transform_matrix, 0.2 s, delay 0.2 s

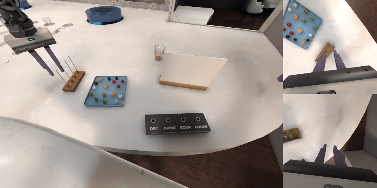R 599 -395 177, 0 0 -100, -24 -97 0, 30. L 380 542 131, -1 0 -100, -87 49 1, 32. Base. Head 20 51. Camera 142 26 443, 60 22 -77, 34 -94 0
right matrix: 0.971 -0.238 0.003 0.599 -0.238 -0.971 -0.001 -0.395 0.004 0.000 -1.000 0.177; gripper: 0.030
left matrix: -0.495 -0.869 -0.007 0.380 -0.869 0.495 0.002 0.542 0.001 0.007 -1.000 0.131; gripper: 0.032
base: 0.000 0.000 0.000
head: 0.347 0.883

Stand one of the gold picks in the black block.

left matrix: -0.495 -0.869 0.005 0.381 -0.869 0.495 -0.003 0.541 0.000 -0.006 -1.000 0.060
